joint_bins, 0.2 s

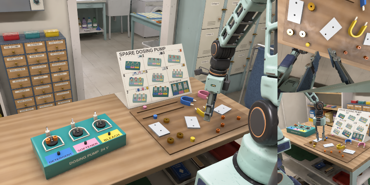R joints 28 18 5 128 -2 35 -56, 369 -143 114, 0 1 -100, 56 -83 -1, 33. Torso joints 344. Base. Camera -208 512 635, 78 -42 -46, -47 -88 3

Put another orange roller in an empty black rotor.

143 142 120 124 131 118 119 62 128 128 128 128
